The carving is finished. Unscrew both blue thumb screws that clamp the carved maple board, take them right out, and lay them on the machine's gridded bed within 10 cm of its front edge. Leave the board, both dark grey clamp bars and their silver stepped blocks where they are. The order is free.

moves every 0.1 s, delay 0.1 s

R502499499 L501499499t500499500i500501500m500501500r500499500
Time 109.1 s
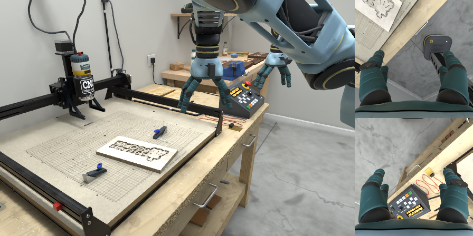C524 R599569498500600500402500480111t519434631i519566631m481566631r481434631e661519452 L518560411500600500598500520111t519566631i519434631m481434631r481566631e516487336

L499500505501502501500t500488500i500512500m500512500r500488500
L494500513502505501500t500488500i500512500m500512500r500488500
L488502525504510502500t500489500i500511500m500511500r500489500
R501500499 L482503536506514503500t500489500i500511500m500511500r500489500
L478505545508517504500t500489500i500511500m500511500r500489500
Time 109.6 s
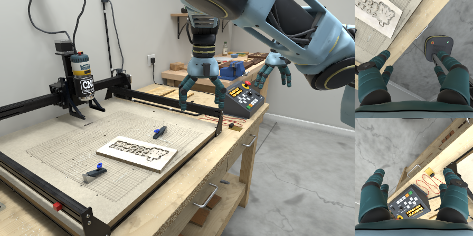C524 R599569498500600500402500480111t519434631i519566631m481566631r481434631e661519452 L512561421498600505600502507082t519548631i519450631m481450631r481550631e511491341

L475507551509519504500t500489500i500511500m500511500r500489500
L474509553509520504500t500489500i500511500m500511500r500489500
L473511554510520503500t500489500i500511500m500511500r500489500
L472514552510519503500t500496500i500510500m500510500r500490500e485595539
L472518550510518502500t500496500i500505500m500505500r500495500e496598543
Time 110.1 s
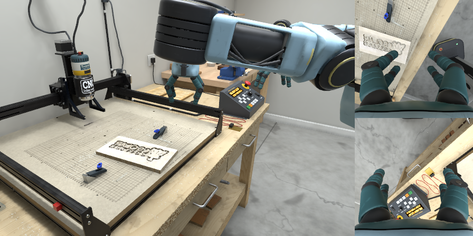C524 R599569498500600500402500480111t519434631i519566631m481566631r481434631e661519452 L501565443498598518598506479054t519534631i519464632m481464632r481536632e501516357

L473523549509517502500i500502499m500502499r500498499e507581546
L476526550508517502500t500493499i500507499m500507499r500493499e512553546
L477529548508516502500t500499500i500501500m500501500r500499500
L478533546508515502500t500501500
L478538542507513502500
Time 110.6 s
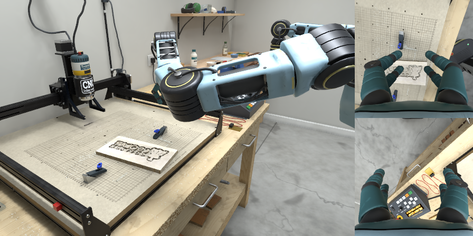C524 R599569498500600500402500480111t519434631i519566631m481566631r481434631e661519453 L489577466505596529589509455046t519531631i519468631m481468631r481532631e505542377

L479543539506511502500i500499500m500499500r500501500
L482545533505509502500
L486545526504506502500
L490538518503503502500
L494531512
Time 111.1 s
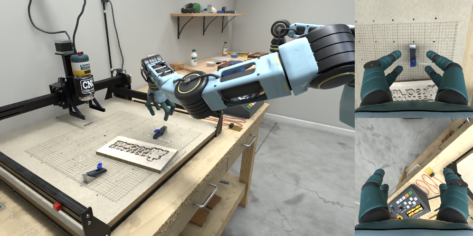C524 R599569498500600500402500480111t519434631i519566631m481566631r481434631e661519453 L481599481509594534582512445048t519532631i519467631m481467631r481533631e513547394

L497520507
hold
L500502500501500501500
hold
hold
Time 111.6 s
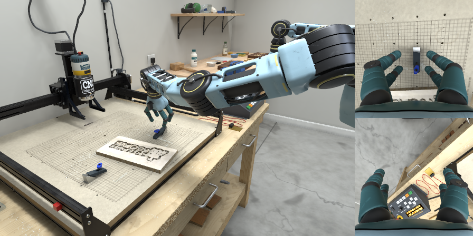C524 R599569498500600500402500480111t519434631i519566631m481566631r481434631e661519453 L480603482508593535582513445048t519532631i519467631m481467631r481533631e515547397

hold
hold
L502498499
L503497498
hold
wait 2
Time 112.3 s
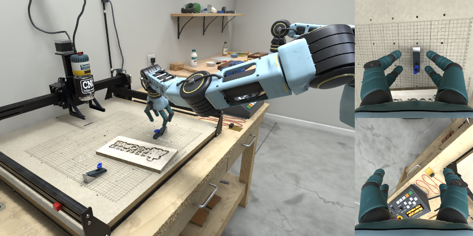C524 R599569498500600500402500480111t519434631i519566631m481566631r481434631e661519452 L480603482508593535582513445048t519532631i519467631m481467631r481533631e515547397

L500502495499499499500t500495500i500505500m500505500r500495500
L499506492498498498500
L498510491498497497500t500495500i500505500m500505500r500495500
L499512492498498497500t500495500i500505500m500505500r500495500
L500512495t500495500i500505500m500505500r500495500
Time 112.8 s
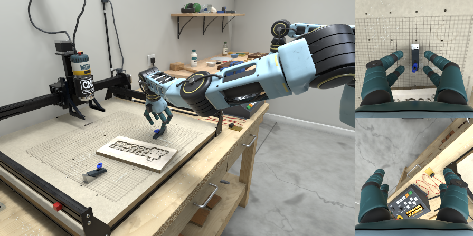C524 R599569498500600500402500480111t519434631i519566631m481566631r481434631e661519453 L479607479511594532584509447035t519525631i519474631m481474631r481526631e516548397

L500510496499499499500t500494500i500505500m500505500r500495500
L501507497t500494500i500505500m500505500r500495500
L501504498t500494500i500505500m500505500r500495500
L502502499500498500500t500494500i500505500m500505500r500495500
L501500499500495500500t500494500i500505500m500505500r500495500
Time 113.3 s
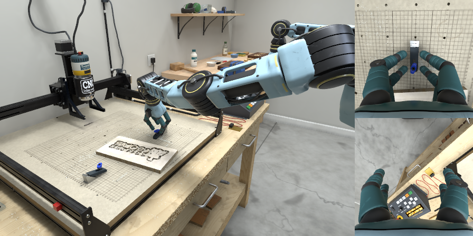C524 R599569498500600500402500480111t519434631i519566631m481566631r481434631e661519453 L478610479511594532585508448019t519516631i519481631m481481631r481519631e517548399

L501499499499489499500t500494500i500505500m500505500r500495500
L499498499498481497500t500494500i500505500m500505500r500495500
L497498500498465495500i500505500m500505500r500495500
L496498500498450495500i500505500m500505500r500495500
L495499499499440496500t500498499i500502499m500503499r500498499
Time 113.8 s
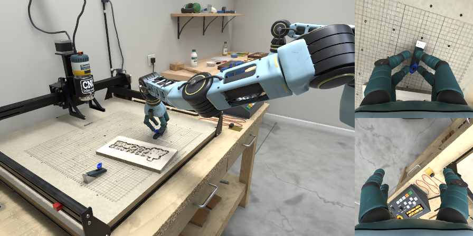C524 R599569498500600500402500480111t519434631i519566631m481566631r481434631e661519453 L477610480503595532599502486005t519509631i519487631m481485632r481514632e517550397

L495499498499437497500t500495498i500506497m500509496r500492497
L495499497499436497500t500492496i500511495m500514494r500487494
L495499495498436497500i500511495m500515493r500486494e507499513
L496499494499436497500m500515494e509495519
L497499492499436497500t500501500i500499500m500505498r500496498e512493523
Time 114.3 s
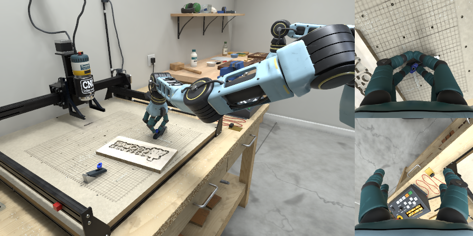C524 R599569498500600500402500480111t519434631i519566631m481566631r481434631e661519453 L473610478480596520565498576000t519505629i519493629m481486631r481513631e518551398

L498499491501436497500t500501501e514492525
L500499491503438497500
L501498492504449498500t500498499i500503499m500508497r500492497
L502498493503462499500t500493497i500510496m500515494r500484494
L503497496503472500500t500491495i500514493m500520491r500480491e511499511
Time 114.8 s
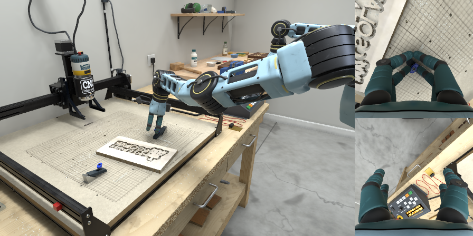C524 R599569498500600500402500480111t519434631i519566631m481566631r481434631e661519452 L472610475475597503485493599000t519505629i519492629m481487631r481513631e523549406

L502497497504475501500t500494498i500509496m500515494r500485494e520508515
L502497496504476501500t500501500i500499500m500505498r500495498e529510520
L504501494502483500500t500502501i500498501m500505498r500499500e526507518
L505504495500491500500t500502500m500505498e514502512
L504504497499497500500t500500499i500501500m500505498r500500501e506499506
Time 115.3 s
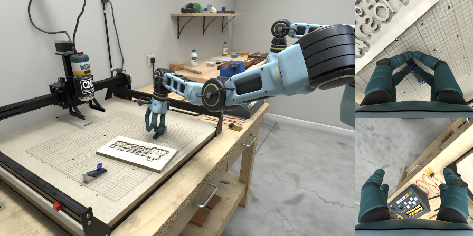C524 R599569498500600500402500480111t519434631i519566631m481566631r481434631e661519452 L472609474474597500455488589000t519506630i519491630m481488630r481509629e531553411

Lt500497499i500504499m500506498r500496499
Lr500496499
Lt500498500i500503499
L502504499499502500500t500501501i500499500m500501500r500500501
L502502501496519500500t500504501i500497500m500499500r500502501
L501501504493540501500t500510501i500491501m500493501r500508502
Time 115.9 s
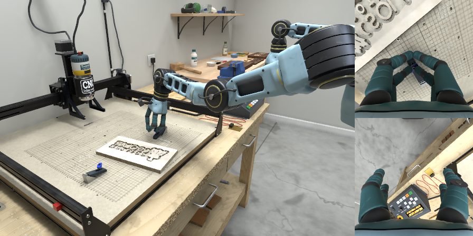C524 R599569498500600500402500480111t519434631i519566631m481566631r481434631e661519452 L472609474474597500460489591000t519507630i519491630m481489630r481510629e532553412

L501499507492557502500t500515501i500487502m500488502r500512502
L501496508494563503500t500513500i500488501m500488501r500512501
L503494506496564504500t500508500
L505494505499564504500
L506496504501564504500m500499500
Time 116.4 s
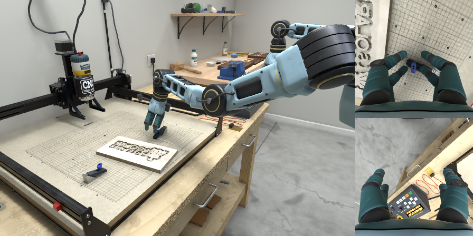C524 R599569498500600500402500480111t519434631i519566631m481566631r481434631e661519453 L473609478477596515551499586029t519523631i519477631m481477631r481523631e530558406

L507497504502564503500
L508498503502564503500
L508498502503564502500
L508499499502564503500
L509498498503564504500
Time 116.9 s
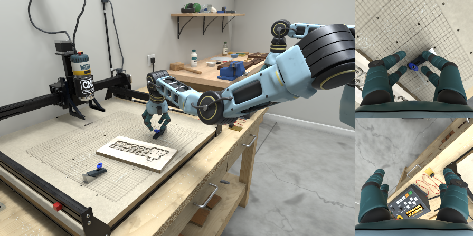C524 R599569498500600500402500480111t519434631i519566631m481566631r481434631e661519452 L476608480495595531599501513030t519523631i519477631m481477631r481523631e525557402

L509500496504564507500
L509501494506563510500
L508503491510563512500
L507504489513562512500
L505503491512546509500
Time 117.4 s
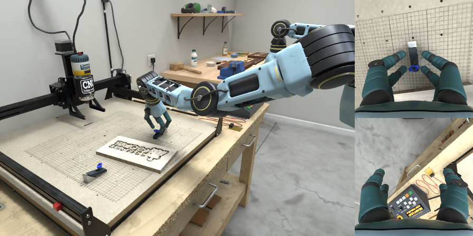C524 R599569498500600500402500480111t519434631i519566631m481566631r481434631e661519453 L479609478515593534563517424030t519523631i519477631m481477631r481523631e522553401

L503501495507524505500
hold
L502499498
hold
hold
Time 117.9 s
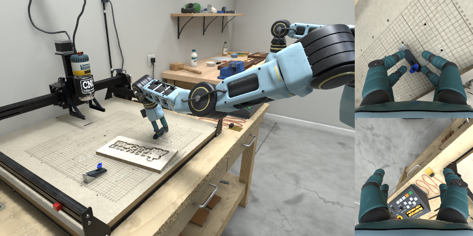C524 R599569498500600500402500480111t519434631i519566631m481566631r481434631e661519453 L480610477520591536536527411030t519523631i519477631m481477631r481523631e521554400

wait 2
L502499499t500495500i500504500m500505500r500496500
L502499499499499500500
L502499500499497500500t500495500i500504500r500496500
L502498500498493499500t500495500i500504500m500505500r500496500
L502498501496486497500t500495500i500504500r500496500
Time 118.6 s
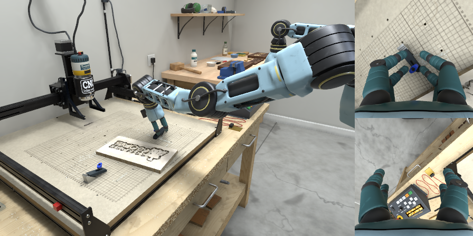C524 R599569498500600500402500480111t519434631i519566631m481566631r481434631e661519452 L480610477519592535539526412019t519517631i519481631m481482631r481519631e521553400

L501498502494477495500t500495500i500504500m500505500r500496500
L499498504491461492500t500495500i500504500m500505500r500496500
L497498506489446489500t500496500i500504500m500500499r500501500
L495499505491436488500i500504500m500500499
L493499503494433490500i500504500
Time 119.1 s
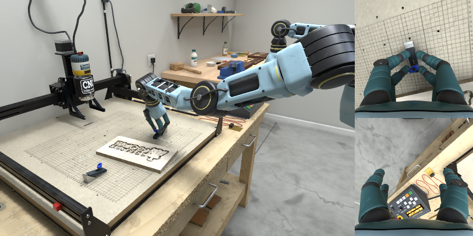C524 R599569498500600500402500480111t519434631i519566631m481566631r481434631e661519452 L479610479512594532582509443008t519510631i519486631m481483631r481518631e523553403

L493500500497432493500i500501500m500503500r500498500
L493500498498432495500t500494497i500508496m500512496r500488496
L494500496499432497500t500487493i500518490m500524490r500477490e510511500
L495500496499432498500t500482490i500527484m500534482r500467483e510504507
L496500495499432498500t500487493i500520488m500530484r500470485
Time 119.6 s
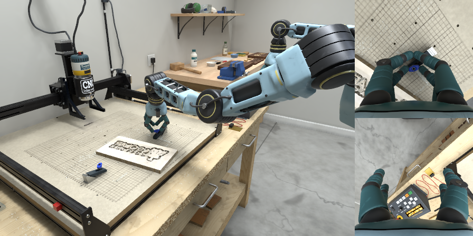C524 R599569498500600500402500480111t519434631i519566631m481566631r481434631e661519452 L474610479488595527589499545000t519505628i519494628m481483631r481518631e527559402

L496499494499432498500t500494497i500510495m500520491r500481492
L497499493501432497500t500501500i500500499m500508497r500494498
L498499492503432497500t500504501i500495501m500503499r500499500
L500500491506432497500t500504501
L502499490507436498500t500502501i500497501
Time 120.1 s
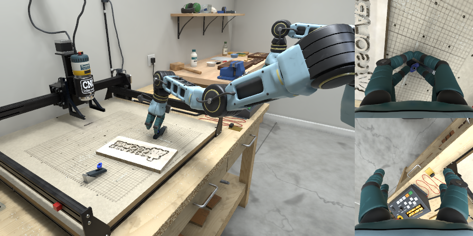C524 R599569498500600500402500480111t519434631i519566631m481566631r481434631e661519452 L472610476475597506503495600000t519507629i519491628m481484631r481514630e531554411

L502499492506456500500t500492497i500511495m500518493r500485494
L501499495503478501500t500483491i500525486m500531484r500472485
Lt500480487i500529480m500536477r500466478
L501500498t500487493i500520488m500527485r500475486
Lt500494497i500510494m500517492r500486494
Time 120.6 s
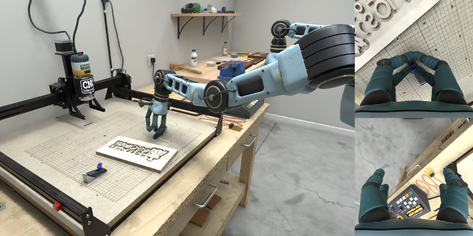C524 R599569498500600500402500480111t519434631i519566631m481566631r481434631e661519452 L472610474474597499455488589000t519504628i519494627m481491628r481508628e532553412

Lt500501500i500501499m500503499r500498499
Lt500506502i500493502m500495502r500505502
L501502500498507500500
L500501503495528500500t500508502i500491503m500492503r500508503
L500499505493549501500t500512502i500488503m500487504r500512504
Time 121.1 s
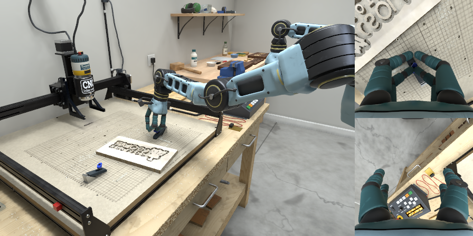C524 R599569498500600500402500480111t519434631i519566631m481566631r481434631e661519452 L472610474474597500460489591005t519510630i519489629m481492627r481510628e532552412

L501498507493562503500t500514501i500487502m500485504r500512502
L502496507495567504500i500491501m500486503
L504495506497567504500t500504500m500493501
L506495505499567504500i500499500m500498500
L507497503501567504500
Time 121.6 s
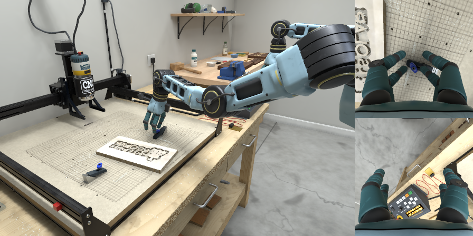C524 R599569498500600500402500480111t519434631i519566631m481566631r481434631e661519453 L473609478477596516553499585032t519524631i519476631m481477631r481523631e530558406

L508498502503567503500
L508499501503567502500
L509498500503567503500t500499500i500501500
L510498498503567505500
L510498496504567507500
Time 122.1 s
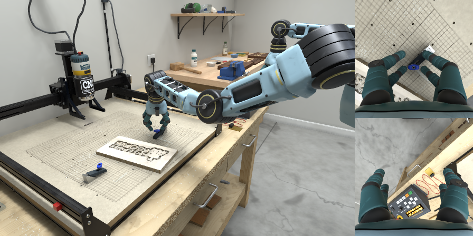C524 R599569498500600500402500480111t519434631i519566631m481566631r481434631e661519452 L476608480499595532600502496031t519524631i519476631m481477631r481523631e525556402

L509500494506566510500
L508502491509566512500
L507504489515566513500
L505505489517559511500
L503503492512538507500
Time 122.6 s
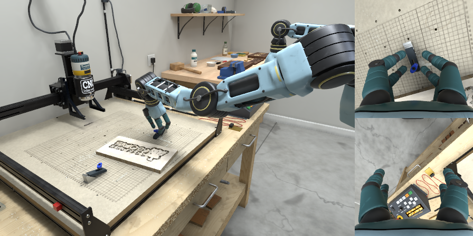C524 R599569498500600500402500480111t519434631i519566631m481566631r481434631e661519453 L480610477520591536537527411030t519523631i519477631m481477631r481523631e521553400

L502500495506517503500
hold
hold
hold
L502499499
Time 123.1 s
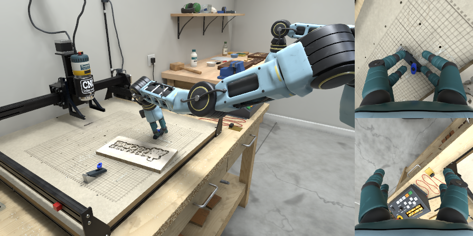C524 R599569498500600500402500480111t519434631i519566631m481566631r481434631e661519453 L480610476524589538523533408030t519523631i519477631m481477631r481523631e520553400

Lt500498500i500502500m500502500r500498500
Lt500495500i500505500m500505500r500495500
L503499499499499500500t500495500i500505500
L503499499498496500500t500495500i500505500m500505500r500495500
L502498500497491499500t500495500i500505500m500505500r500495500
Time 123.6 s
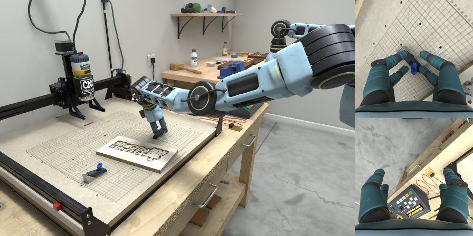C524 R599569498500600500402500480111t519434631i519566631m481566631r481434631e661519453 L480611476523590537525531408020t519518631i519482631m481482631r481518631e521553400

L501498503492476496500t500495500i500505500m500505500r500495500
L500498506487457492500t500495500i500505500m500505500r500495500
L498498507486443489500t500495500i500505500m500505500r500495500
L496498507488437488500t500498500i500503500m500501500r500499500
L495498504492435488500t500495498i500509496m500511496r500490496
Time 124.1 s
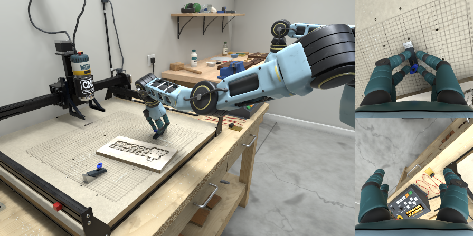C524 R599569498500600500402500480111t519434631i519566631m481566631r481434631e661519452 L479610479512594532579511440006t519511631i519488631m481485632r481514632e523553403

L494498503496435490500t500489494i500518491m500521490r500480490
L494499500498435493500t500487493i500520489m500525487r500476487
L494499499498435496500t500491495i500514492m500523488r500478489e508513497
L495498497498435498500t500499499i500504498m500513495r500488495e509509502
L495498495498435498500t500505502i500495502m500504499r500497499
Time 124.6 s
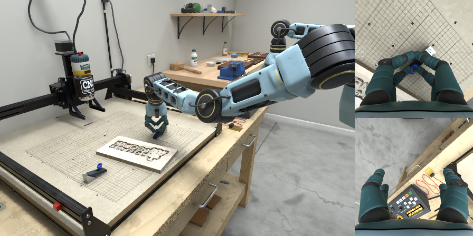C524 R599569498500600500402500480111t519434631i519566631m481566631r481434631e661519453 L475611480489595528593500537000t519507629i519495628m481487631r481513631e526559402

L496499494499435498500
L497499493499435497500t500502501i500497501m500506498r500494498
L499499492501435497500t500493496i500510494m500517492r500482492
L500499491503435497500t500485492i500521487m500527485r500472485
L502499490505436497500t500485491i500522486m500530482r500469482
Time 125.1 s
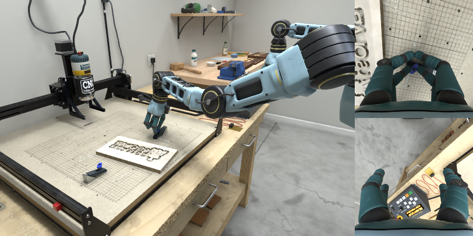C524 R599569498500600500402500480111t519434631i519566631m481566631r481434631e661519453 L472611477475596508517496599000t519507628i519496627m481488631r481513631e531555409

L504499490507437498500t500491496i500514492m500524487r500475487
L504498492506452499500t500497499i500505498m500515494r500484493
L504498495504473500500t500504502i500495502m500505498r500494498
Lt500505502i500493502m500503499r500496498
L502499498500498500500i500494502
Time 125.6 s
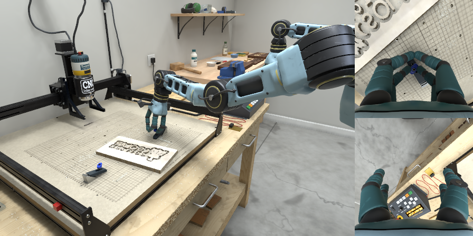C524 R599569498500600500402500480111t519434631i519566631m481566631r481434631e661519452 L473611474474597499455489589003t519511630i519491628m481486631r481514631e532553412

Lt500497498i500505498m500513495r500487494
Lt500486493i500520489m500526486r500474486
Lt500479488i500530480m500536477r500464476
L502498499500504500500t500483490i500524482
L501496502497522500500t500492495i500514490m500525485r500474485
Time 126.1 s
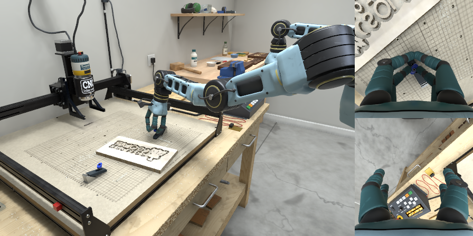C524 R599569498500600500402500480111t519434631i519566631m481566631r481434631e661519452 L472611474474597499456489589000t519506627i519496626m481489630r481512631e532553412

L500495505494543501500t500507501i500494500m500505496r500494496
L501493507493557502500t500519504i500479505m500490501r500509501
L502492507494562503500t500519504i500478505m500488501r500512501
L504493506497563504500t500512502i500484504m500488501r500512501
L505496505499564504500m500494500r500506500
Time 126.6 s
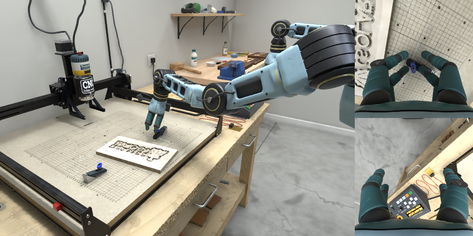C524 R599569498500600500402500480111t519434631i519566631m481566631r481434631e661519453 L473609478476596514545498589033t519525631i519476631m481477631r481523631e531556408

L506498504501564503500t500499500m500499500
L507498503502564503500t500499500i500500501
L508498502503564502500i500501500r500499500
L508499500503564502500t500499500
L508498498502564503500
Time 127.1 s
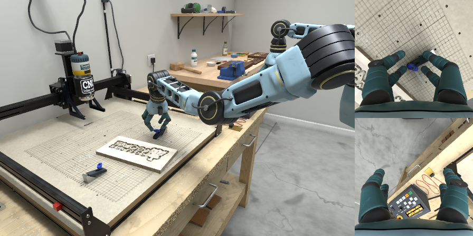C524 R599569498500600500402500480111t519434631i519566631m481566631r481434631e661519452 L476608480494595531598500518032t519524631i519476631m481477631r481523631e526558402

L509499497503563505500
L509500495504563508500t500499500i500501500
L509502493506563511500
L508503491511564512500
L507505490513560512500
